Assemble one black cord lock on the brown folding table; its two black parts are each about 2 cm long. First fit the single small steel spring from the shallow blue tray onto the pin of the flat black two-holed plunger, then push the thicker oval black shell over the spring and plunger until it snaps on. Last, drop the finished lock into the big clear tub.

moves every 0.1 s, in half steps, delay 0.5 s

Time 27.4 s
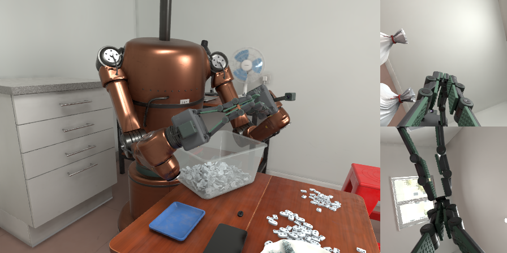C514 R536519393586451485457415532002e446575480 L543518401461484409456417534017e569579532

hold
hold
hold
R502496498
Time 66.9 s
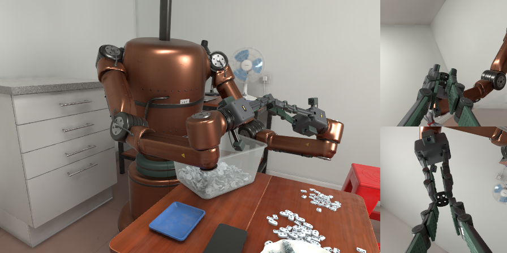C514 R559523435573483567453558566023e449552450 L570528439412463469453558566017e575573525

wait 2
R500500500
hold
R500500500
R500500500
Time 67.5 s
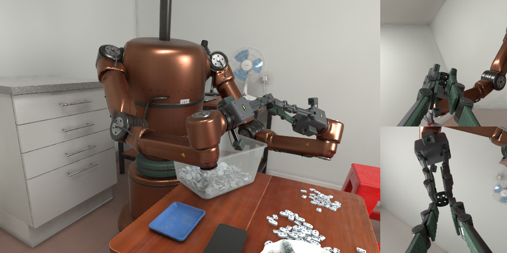C514 R559523435573483566453558566023e449552450 L570528439412463469453558566017e575573525

hold
hold
R500500500
hold
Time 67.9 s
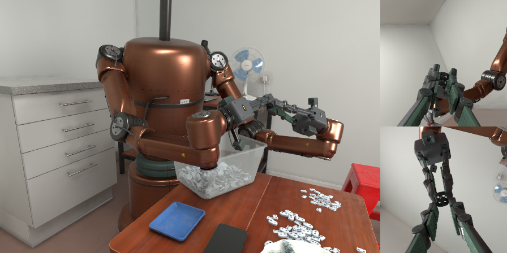C514 R559523435573483567453558566023e449552450 L570528439412463469453558566017e575573525

hold
R498500500
hold
hold
R498500498
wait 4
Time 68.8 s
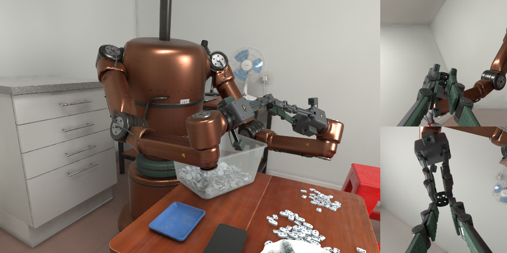C514 R559523435573483566453558566023e449552450 L570528439412464469453558566017e575573525

hold
R498500500
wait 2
R500500500
R502502500
hold
R502504500
R502504498
R502504498
hold
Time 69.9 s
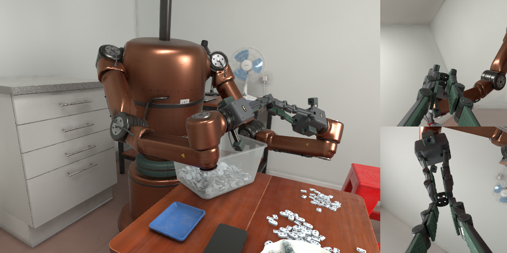C514 R559524434573483566453558566023e449552450 L570528439412464469453558566017e575573525

R500502500
R502504498
R506508496
R508512496
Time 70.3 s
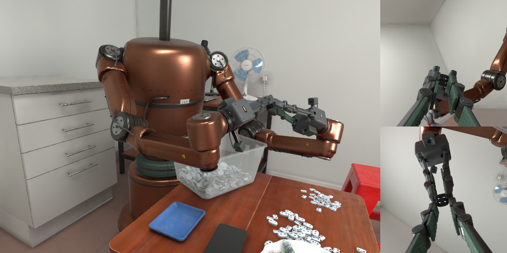C514 R559524434573483566453558566023e450551450 L570528439412463469453558566017e575573525

R510516495
R510518495
R512518495
R510518495
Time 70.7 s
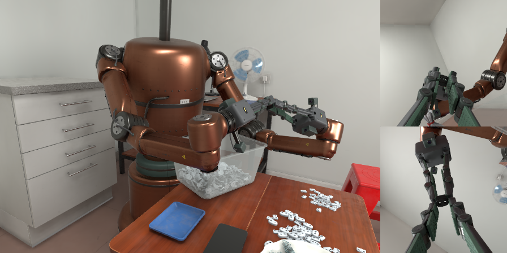C514 R560525434573483567453558566023e450551450 L570528439412464469453558566017e575573525

R510518495
hold
R508514496
R504506500
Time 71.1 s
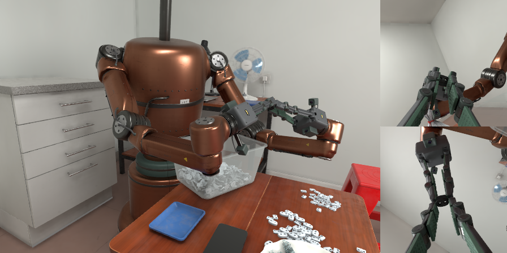C514 R561526433572482567453558566023e452550450 L571529439412464468452558566017e575573526

R498498504
R494492506
R492488506
R492486506
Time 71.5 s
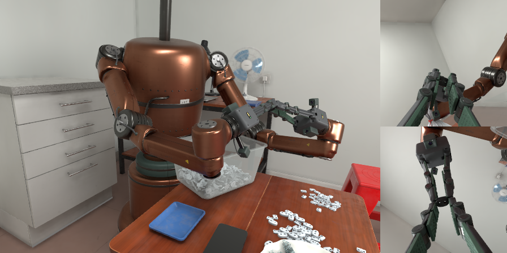C514 R561527433571481568453558566023e453549450 L571529438412465467452558566017e576573526

R492486506
R496490506
hold
hold
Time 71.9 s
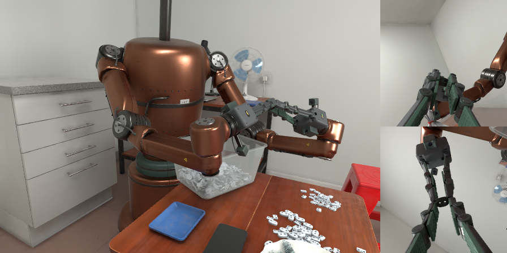C514 R560526433572482567453558566023e451551450 L570528439412464469453558566017e575573525

hold
L500502498502500498523
hold
hold
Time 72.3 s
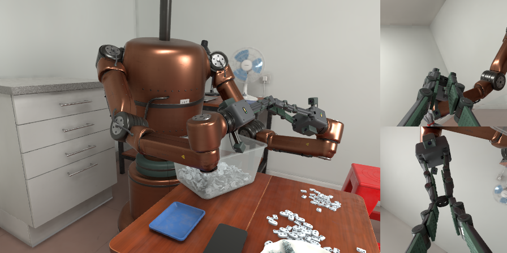C514 R559525434573484566453558567023e449552449 L570527439412463470453558566017e575573525

L500500500500498500500
hold
hold
L504502502
L514506505
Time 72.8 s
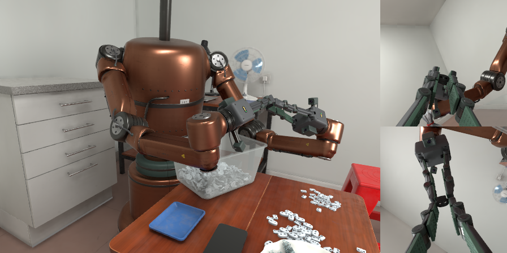C514 R559524434573483566453558566023e449552450 L570527439412463470453558566027e575573525

R494496504498502502500 L530516508
R488492507496502506500 L549528511
R475494517487506515500 L562540510
R462502526478512527500e429518484 L568546508e550470503
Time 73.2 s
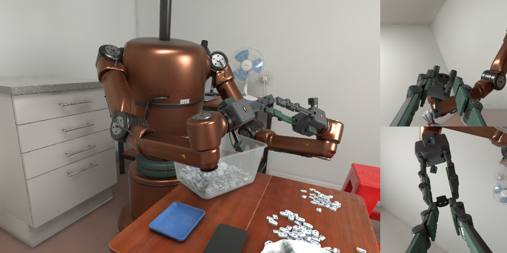C514 R559524434573483566453558566023e449552450 L570528439412463469452558566040e575573525

R452516533468520540500e401514474 L558544503e548468503
R444530535461524548500 L542532502e540472504
R440542539457524552500 L524520501e524484501
R438554536457524554500
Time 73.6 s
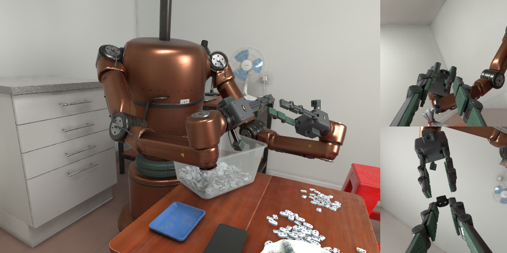C514 R559524435574485566453558566023e448552449 L574530440412463469452558566040e577572525

R440564539457524556500
R442572537457524558500
R444580537457524558500e459426452
R444592535457524556500
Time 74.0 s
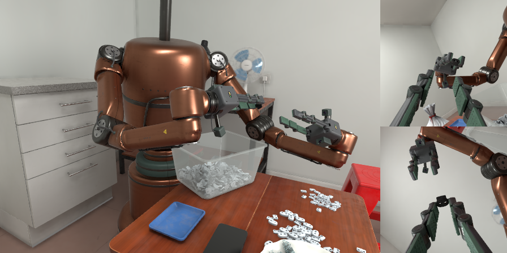C514 R550527441581517556446558561023e427553443 L586538441412463469452558566040e585566526

R448606533459524554500
R454622531461522552500
R468630528470518542500
R485630521481510525500
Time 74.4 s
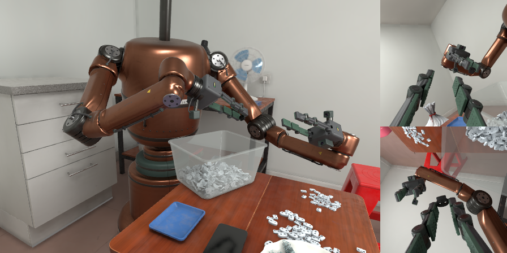C514 R540538448576556533436554555023e414542434 L586539441412463469452558566040e586566526

R497608514491504512500
R504580508
R506544504
R504520502
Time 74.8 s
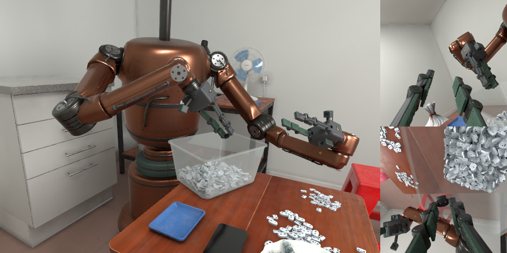C514 R531558453556582505428546552023e416535430 L586539441412463469452558566040e586566526

hold
hold
hold
hold
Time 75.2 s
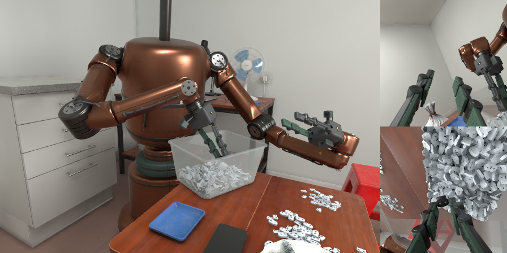C514 R530575456550587498426543552023e416540433 L586539441412463469452558566040e586566526

hold
R500500500500500500519
hold
hold
hold
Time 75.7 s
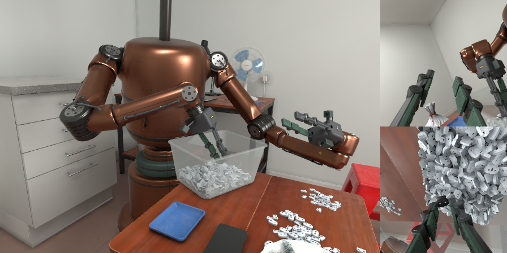C514 R531578456550587499426543552023e416542434 L586539441412463469452558566040e586566526

hold
hold
R500498502
R496488502
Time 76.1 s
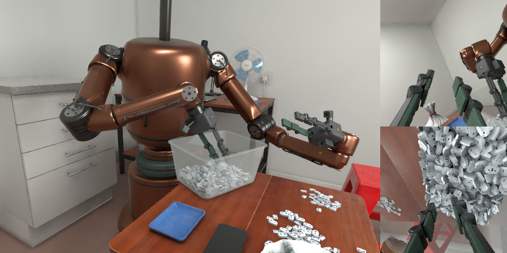C514 R531578456550587499426543552039e416542434 L586539441412463469452558566040e586566526

R492474502
R486446499
R480422501
R474400501
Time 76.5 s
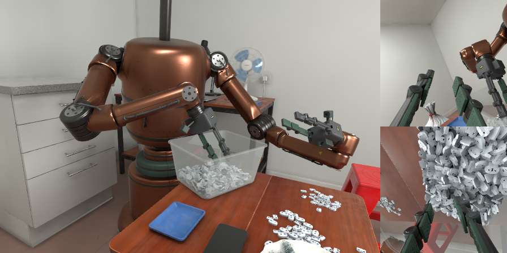C514 R531578456550587499426543552042e416542434 L586539441412463469452558566040e586566526

R470392502
R470390500e502438472
R474398503e503438474
R478420501
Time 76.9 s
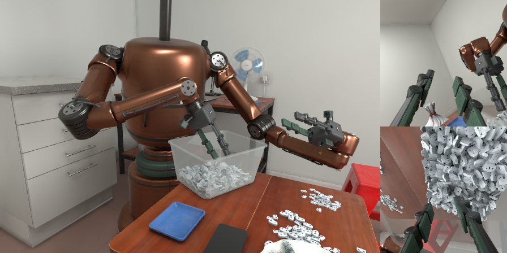C514 R529570456550587498426543552042e416538432 L586539441412463469452558566040e586566526

R486446501
R492472502
hold
hold
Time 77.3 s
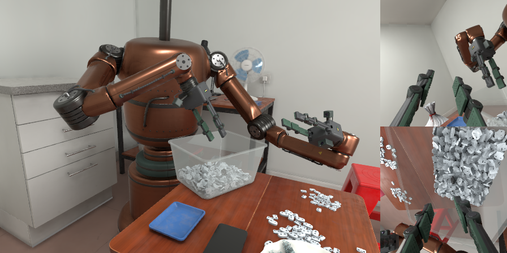C514 R524551456550586498427544552042e416528427 L586539441412463469452558566040e586566526

hold
hold
hold
hold
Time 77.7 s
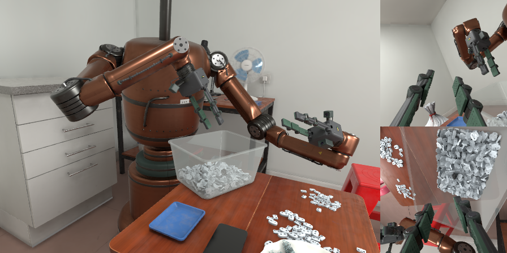C514 R522544456550587499426543552042e417524426 L586539441412463469452558566040e586566526

hold
hold
hold
hold
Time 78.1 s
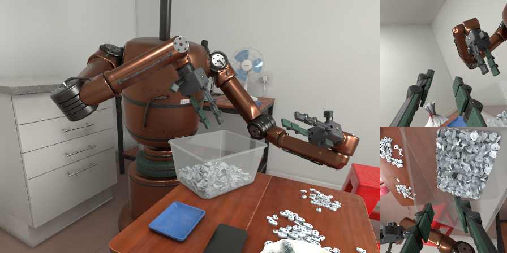C514 R522544456550587499426543552042e417524426 L586539441412463469452558566040e586566526

hold
hold
hold
hold
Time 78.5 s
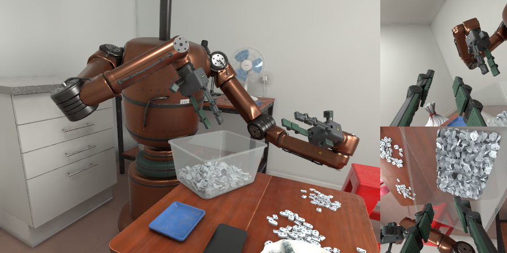C514 R522544456550587499426543552042e417524426 L586539441412463469452558566040e586566526

done
